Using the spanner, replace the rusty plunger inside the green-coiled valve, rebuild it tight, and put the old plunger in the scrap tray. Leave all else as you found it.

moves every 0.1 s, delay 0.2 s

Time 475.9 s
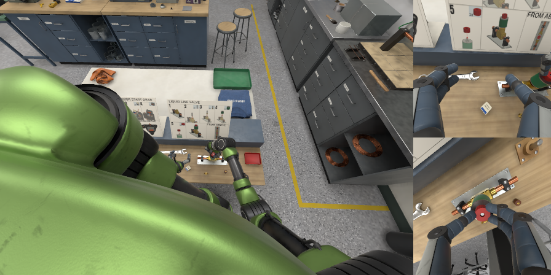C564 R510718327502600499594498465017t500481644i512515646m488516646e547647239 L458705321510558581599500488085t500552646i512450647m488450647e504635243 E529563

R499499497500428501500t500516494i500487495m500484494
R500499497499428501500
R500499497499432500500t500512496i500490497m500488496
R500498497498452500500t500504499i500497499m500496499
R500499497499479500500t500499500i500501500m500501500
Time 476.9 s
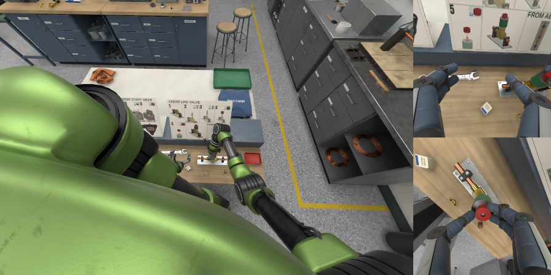C564 R510718326501600500562500578023t500479644i512518647m488520647e542638259 L458705321510558581599500488085t500552646i512450647m488450647e504635243 E529563

R499498500501573501500t500502500
R499498500501573501500i500502500m500502500
R499498501502573501500t500500502i500498501m500496500
R499498501502570501500t500502501i500497501
R499498501502566501500t500497501
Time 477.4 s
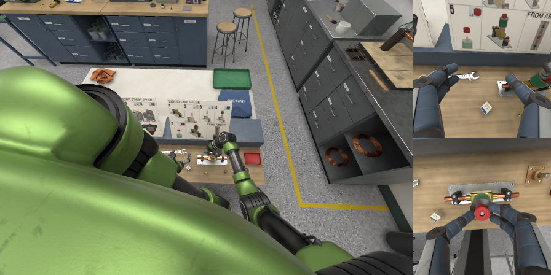C564 R510718327502600499599498489025t500479644i512520646m488521646e546646243 L458705321510558581599500488085t500552646i512450647m488450647e504635244 E529563

R499498502503550502500t500509497i500495498m500495498
R498497502503529502500t500521491i500486494m500486494
R499498501502512501500t500531485i500478490m500478490
Rt500526487i500480491m500480491
Rt500523489i500481492m500481492
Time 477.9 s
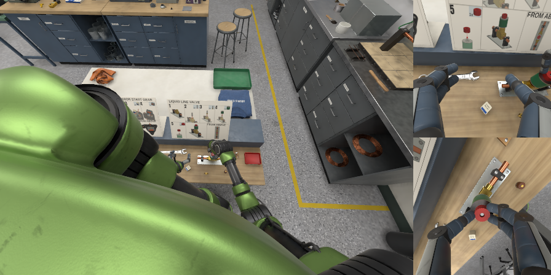C564 R510718327500600499559499420018t500481644i512516646m488516645e547649232 L458705321510558581599500488085t500552646i512450647m488450647e504635244 E529563

Rt500521491i500482493m500482493
R499497499501494500500t500519492i500483494m500483494
R500498498500476500500t500518492i500484494
R499498498500457500500m500484494
R499498498500442500500t500517493i500486494m500486494
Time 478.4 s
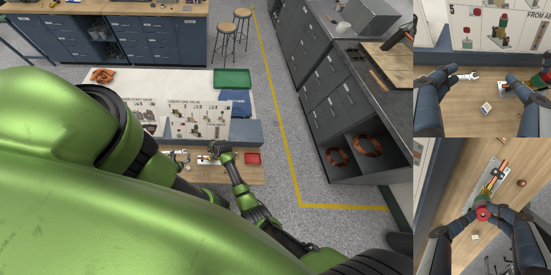C564 R510718327500600500558500419016t500483644i512516646m488516645e547649232 L458705321510558581599500488085t500552646i512450647m488450647e504635243 E529563

R499498498500433501500t500516494i500487495m500487495
R499498498500429501500m500488495
R499498498500428502500t500515494i500488495
R499498498500428502500
R500498498499428501500t500514495i500489496m500489496
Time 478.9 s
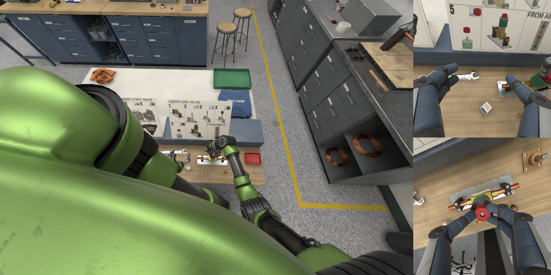C564 R510718327502600500599498483017t500482644i512516646m488515646e547647241 L458705321510558581599500488085t500552646i512450647m488450647e504635243 E529563

R500498497499428501500
R500498497499430500500t500511496i500491497m500491497
R500498497498449500500t500504499i500497499m500497499
R500498497498475500500t500499500i500501500m500501500
R500499498499511500500t500498500i500502500m500502500
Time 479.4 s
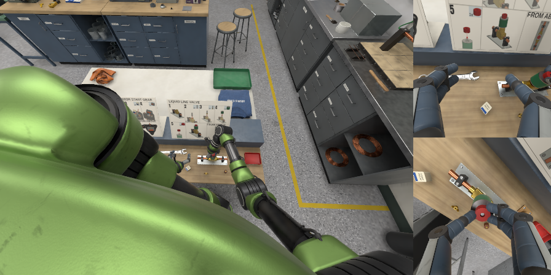C564 R510718327500600502565499576017t500482644i512516646m488515646e542639258 L458705321510558581599500488085t500552646i512450647m488450647e504635243 E529563

R500499499499541499500t500497500i500502500m500502500
R500499499500560499500t500497500i500502500m500502500
R500499498500568500500i500502500
R499500498500571501500
R500500499500572501500t500501500
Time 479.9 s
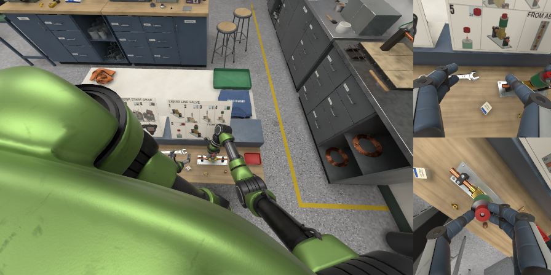C564 R510718327501600500575499566024t500478645i512519646m488519646e543640257 L458705321510558581599500488085t500552646i512450647m488450647e504635243 E529563

R500500499500572501500t500501500i500502500m500502500
R500499499501571501500t500501501i500497500m500497500
R500499499501568500500t500503501
R499499500502565500500i500496500
R499499501502551500500t500501500i500499500m500501500
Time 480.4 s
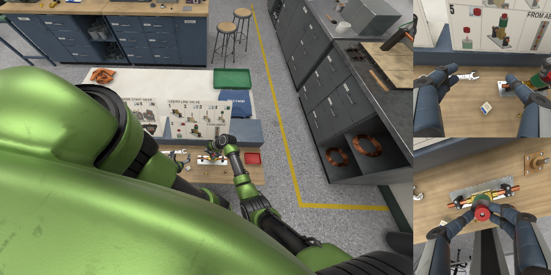C564 R510718327501600498595499469025t500478645i512520646m488520646e547647240 L458705321510558581599500488085t500552646i512450647m488450647e504635244 E529563

R499499501502531501500t500510496i500493498m500494498
Rt500518492i500487495m500487495
R499499500501504500500t500516493
Rt500512495i500490496m500488496
Rt500511496
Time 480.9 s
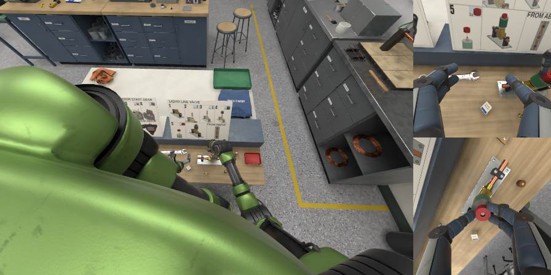C564 R510718327499600499557500418019t500481645i512517646m488517646e547649232 L458705321510558581599500488085t500552646i512450647m488450647e504635244 E529563

R499498499501495500500t500512496
R499499498500478500500
R499499498500459500500
R499499498500443500500
R499499498500434501500
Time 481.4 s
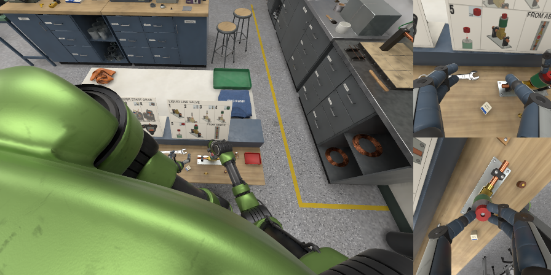C564 R510718327500600500563500422019t500481645i512517646m488516646e547649233 L458705321510558581599500488085t500552646i512450647m488450647e504635244 E529563

R499499498500430501500
R499499498500428501500t500515495i500488496m500488496
R500499498500428501500t500517493i500487495m500486495
R500498498500428501500i500486495
R500498498499428501500
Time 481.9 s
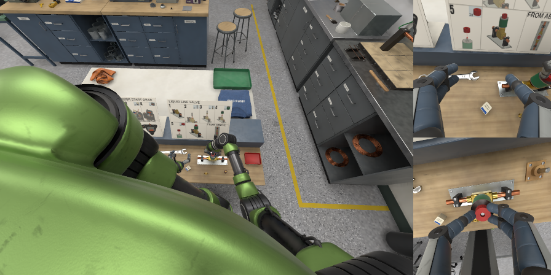C564 R510718327501600500600499502018t500481645i512516646m488516646e546646244 L458705321510558581599500488085t500552646i512450647m488450647e504635243 E529563

R500498498499429501500t500514495i500488496m500488496
R500498498498447501500t500506498i500495498m500495498
R500498498499473500500t500499500i500501500m500501500
R500499498499508500500t500498500i500502500m500502500
R499499499500538500500t500497500i500503500m500502500
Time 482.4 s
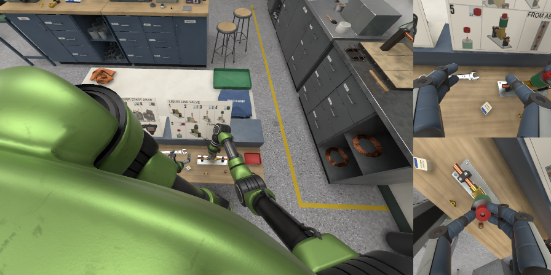C564 R510718326500600501553499585019t500481645i512517646m488516646e541637261 L458705321510558581599500488085t500552646i512450647m488450647e504635243 E529563

R500499499500559500500t500496500i500503500m500503500
R499499499500568500500t500495500i500505500m500506500
R499499499500571501500t500497500i500505500
R499499499500572501500
R500499500501572501500
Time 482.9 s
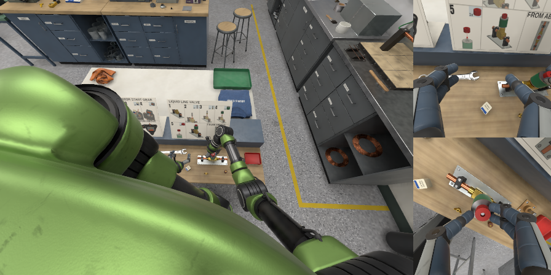C564 R510718327501600500586499552028t500476645i512521646m488521646e544641254 L458705321510558581599500488085t500552646i512450647m488450647e504635244 E529563

R500499500501572501500t500501500i500498500m500498500
R500499500501569500500t500503500i500496500m500496500
R499499500502566500500
R498498501503553501500t500503500i500496500m500496500
R498498501503533501500t500503500i500496500m500496500
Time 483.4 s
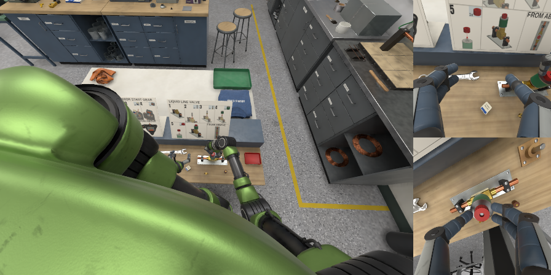C564 R510718327501600498588498453031t500476645i512523646m488523646e547648237 L458705321510558581599500488085t500552646i512450647m488450647e504635244 E529563

Rt500503500i500496500m500496500
Rt500503500
Rt500499500i500499500m500501500
Rt500505498i500495498m500495498
R500500499500497500500t500512495i500489496m500490496
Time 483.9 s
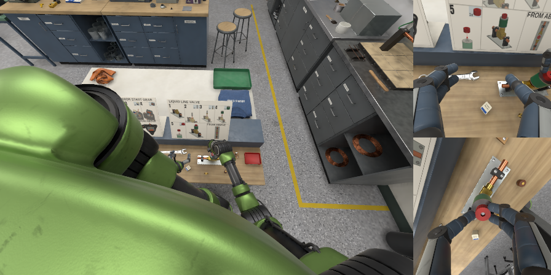C564 R510718327500600500557500418022t500480645i512519647m488518646e547649232 L458705321510558581599500488085t500552646i512450647m488450647e504635244 E529563

R500500499500480500500t500510497i500491497m500492497
R500499499500461500500t500512496i500489497m500490497
R499499498500444500500t500515494i500488495m500489496
R499499498500434500500t500518493i500486495m500487496
R499499498500430501500t500519492i500485494m500486495
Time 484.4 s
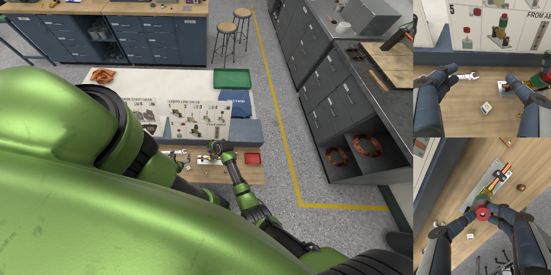C564 R510718327500600499571499430018t500482644i512517646m488516645e548649234 L458705321510558581599500488085t500552646i512450647m488450647e504635244 E529563

R499499498500428502500t500521490i500484493m500485494
R500499498500428502500t500520491i500485494
R500499498499427501500t500519492m500486494
R500499498499427500500t500518492
R500498498499428500500t500516493i500487495m500488495
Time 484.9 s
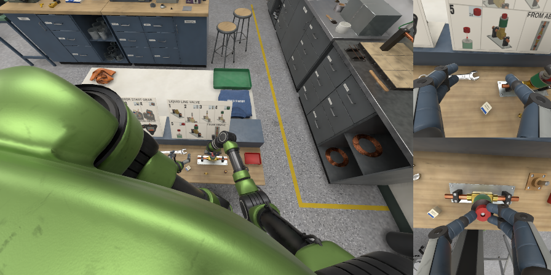C564 R510718327501600501598499520016t500483643i512516646m488515645e546644248 L458705321510558581599500488085t500552646i512450647m488450647e504635244 E529563

R500498498498445500500t500508497i500494498m500494498
R500498498498470500500t500499500i500501500m500500501
R500499498499504500500t500498500i500501500m500501500
R500499499500536500500t500497500i500502500m500502500
R500500499500557500500t500497500i500503500m500503500
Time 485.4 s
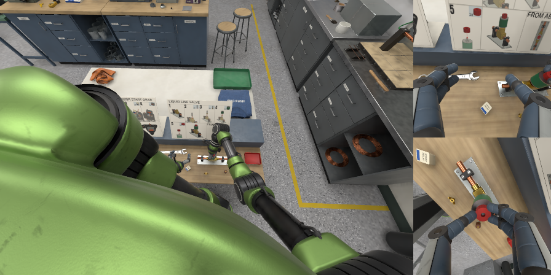C564 R510718326500600500548500588018t500482644i512517646m488517646e540637262 L458705321510558581599500488085t500552646i512450647m488450647e504635243 E529563

R500500499500567500500t500497500i500504500m500503500
R500499499500570500500
R500499499500572500500t500501500i500501500
R499499499500572501500t500499501i500503500m500503500
R499499499501572501500t500498502i500500501m500500501
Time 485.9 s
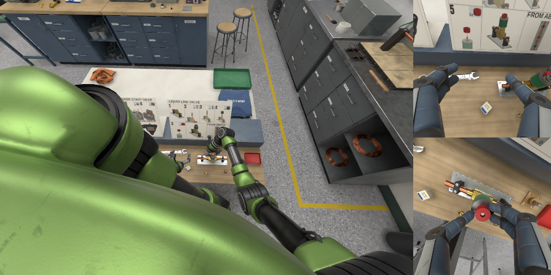C564 R510718327501600500594499535027t500477644i512521646m488520646e545643251 L458705321510558581599500488085t500552646i512450647m488450647e504635244 E529563

R500499500501569501500t500502502i500496501m500496501
R500499500502566500500t500503501i500496501m500496501
R499499501502555500500t500505500i500495500m500496500
R499498501502535500500t500503499i500498499m500497499
R499499501t500509497i500494498m500494498
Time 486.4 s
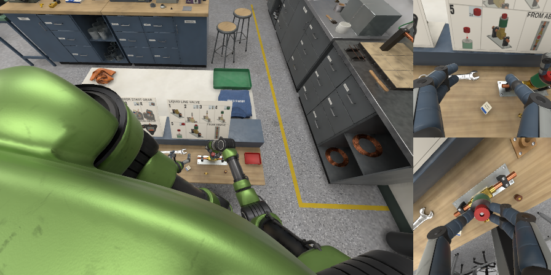C564 R510718327500600498579498439025t500478646i512520647m488519647e547648235 L458705321510558581599500488085t500552646i512450647m488450647e504635244 E529563

Rt500513495i500491496m500491496
R500499500501501500500t500514495i500490497m500489496
Ri500490497m500488496
R500498499501498500500t500514494i500489496m500487495
R500499499500482500500
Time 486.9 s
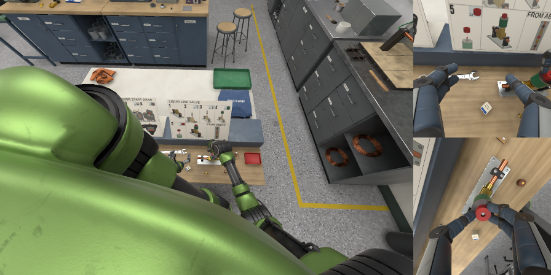C564 R510718327500600499557500418019t500481645i512517646m488517646e547649232 L458705321510558581599500488085t500552646i512450647m488450647e504635243 E529563

R500499498500463500500t500513495
R500499498500445500500m500488496
R500498498500435500500t500515494i500489496m500488495
R499498498500430501500m500487495
R499498498500428502500t500516493i500489496
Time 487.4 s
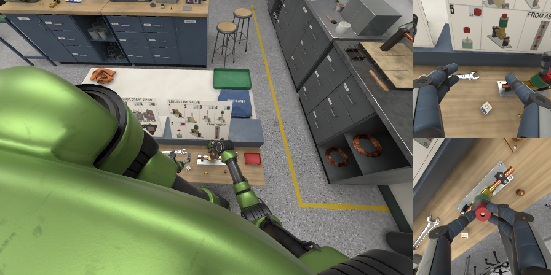C564 R510718327501600499581499441018t500481645i512516646m488517646e548648235 L458705321510558581599500488085t500552646i512450647m488450647e504635243 E529563

R499498498500427502500
R500498498499427502500
R500498498499427501500
R500498498499427501500t500517493i500488495m500486495
R500498498499442500500t500508497i500494498m500493498
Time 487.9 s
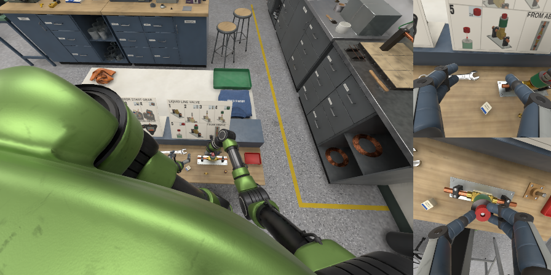C564 R510718327501600501593499538018t500481644i512516646m488516646e545643251 L458705321510558581599500488085t500552646i512450647m488450647e504635244 E529563

R500498498498466500500t500499500i500501500m500501500
R499498498498500500500t500498500i500502500m500502500
R499499498499532500500t500497500i500503500m500503500
R499499499500555500500t500497500i500503500m500503500
R500499498500566500500t500497500i500504500m500503500
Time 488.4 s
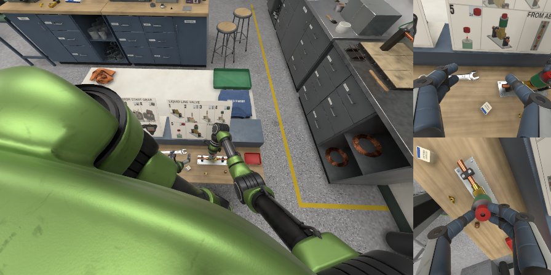C564 R510718326500600500549500587022t500479645i512518646m488518646e541637262 L458705321510558581599500488085t500552646i512450647m488450647e504635243 E529563

R500499499500570500500t500499500i500504500m500503500
R500499499500572501500t500498500i500504500m500503500
R500499499501572501500t500498501m500503500
R499499499501572501500t500499501i500501501m500499500
R499499499501569501500t500503501i500496501m500495500
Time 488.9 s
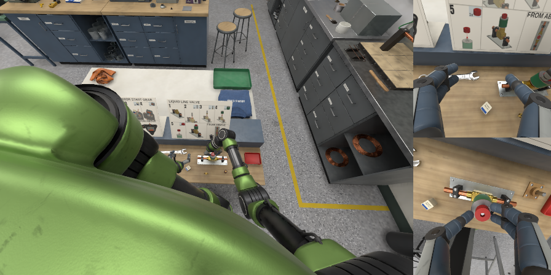C564 R510718327501600499599499517029t500476645i512523646m488523646e546644248 L458705321510558581599500488085t500552646i512450647m488450647e504635244 E529563

R500499500501566500500t500504500m500495500
R499499501502556500500t500505500i500495500m500495500
R499499501502537500500t500503500i500498500m500499500
Rt500507498i500494498m500495499
Rt500515494i500488496m500489496
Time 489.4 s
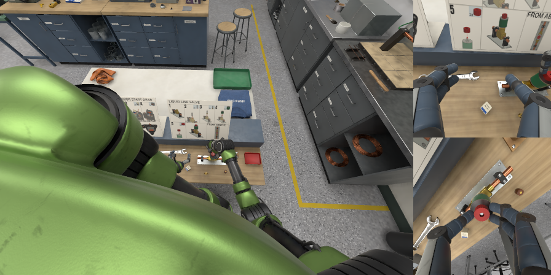C564 R510718327500600498569498428024t500478645i512520647m488519646e547649234 L458705321510558581599500488085t500552646i512450647m488450647e504635244 E529563

Rt500522490i500482493m500483493
R500499499501500500500t500519492i500484494m500485494
Rt500517493
Rm500486495
Rt500516493i500486495m500487495
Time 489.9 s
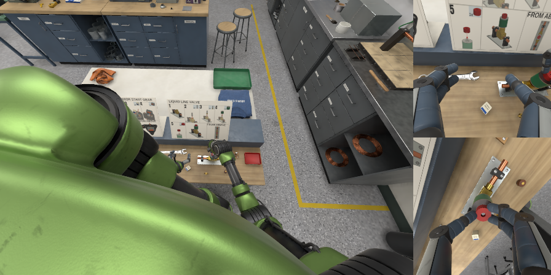C564 R510718327500600499557500418017t500483644i512517646m488516646e547649232 L458705321510558581599500488085t500552646i512450647m488450647e504635243 E529563

Rt500516494
Rt500515494m500487496
hold
Ri500487495m500488496
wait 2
R500498498500480500500t500514495i500488496
R500498498500460500500m500489496
R500499498500443500500t500514495
R500499498500434501500t500513495i500490497m500491497
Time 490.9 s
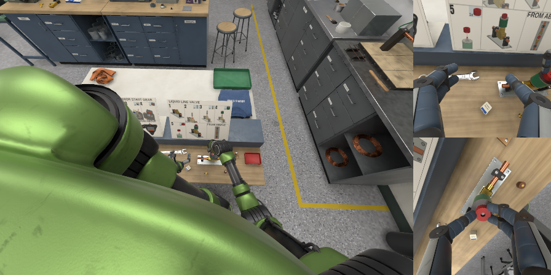C564 R510718327500600500566499424017t500482645i512517646m488516646e548649232 L458705321510558581599500488085t500552646i512450647m488450647e504635243 E529563

R500499498500429501500
R500498498500428502500t500512496i500491497m500492497
R500498497500427502500
R500499497499427501500
R500499497499427501500t500511496i500492497m500493497
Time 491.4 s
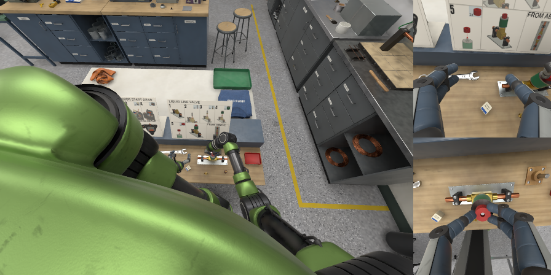C564 R510718327501600500600499509017t500482645i512517646m488515646e547646244 L458705321510558581599500488085t500552646i512450647m488450647e504635244 E529563

R500498497499428500500t500510496i500493497
R500498497498445500500t500505499i500497499m500497499
R500498498498469500500t500499500i500500501m500500501
R500499498499504500500t500498500i500501500m500501500
R500499499500535500500t500497500i500502500m500502500
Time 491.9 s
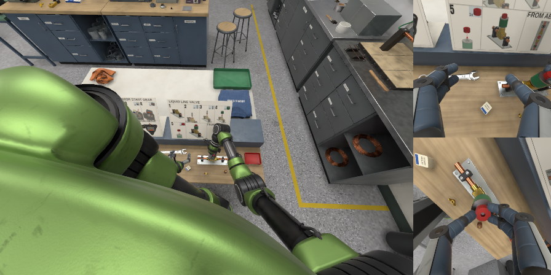C564 R510717326500600501551499586019t500482645i512518646m488516646e541638260 L458705321510558581599500488085t500552646i512450647m488450647e504635243 E529563

R500500499500557500500t500496500i500503499m500504499
R500499498500567500500t500494500i500506500m500507500
R499499499500570501500t500494500
R499499499500571501500t500497500
R499499500500571501500
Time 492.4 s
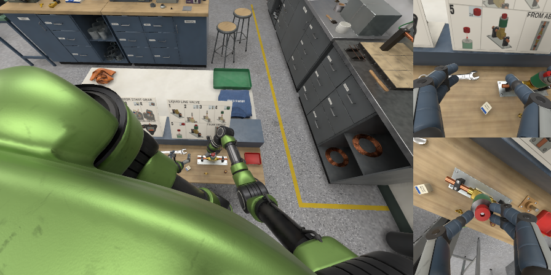C564 R510717327501600500590499544030t500475645i512522646m488522646e544641254 L458705321510558581599500488085t500552646i512450647m488450647e504635244 E529563

R499499499501572501500t500501500i500498500m500499500
R500499500501570500500t500504500i500495500m500496500
R500499500502566500500
R499498501502554501500t500504500i500495500m500496500
R499498501503534501500t500504500i500496500m500496500
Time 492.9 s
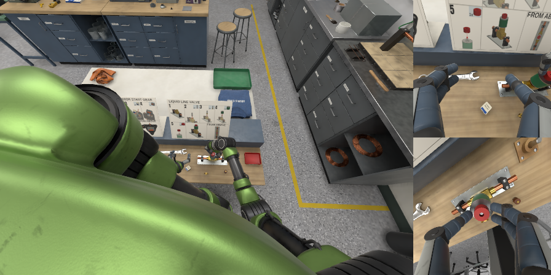C564 R510718327501600498584498446030t500475645i512522647m488522646e547648237 L458705321510558581599500488085t500552646i512450647m488450647e504635244 E529563

R499499500t500504500m500496500
Rt500504500
Rt500508497i500493497m500494498
Rt500517492i500485494m500486494
R499500499500498500500t500520490i500482493m500482493
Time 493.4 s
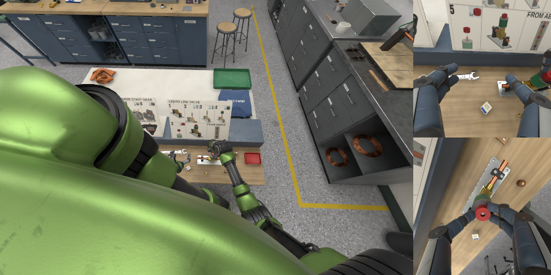C564 R510717327499600500557500418021t500480645i512518647m488519647e548649232 L458705321510558581599500488085t500552646i512450647m488450647e504635244 E529563

R500499498500482499500t500517493i500486495m500485495
R499499498500463499500t500512495i500489496m500488496
R499499498500445500500t500513495i500489496
R499499498500435501500t500516494i500487496m500487496
R499499498500430501500t500514495i500489496m500489496
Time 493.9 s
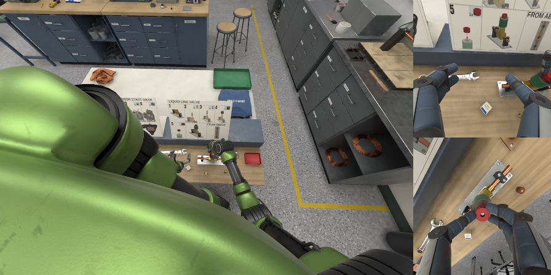C564 R510717327501600500575499434018t500481644i512515646m488517646e548649233 L458705321510558581599500488085t500552646i512450647m488450647e504635243 E529563

R499499497500428501500t500516494i500487496m500487496
R499499497500428501500t500518493i500486495m500486495
R500499497499428501500t500520492i500485494m500484494
R500499497499428501500t500519492m500485494
R501499497498428501500t500517493i500486495m500486495
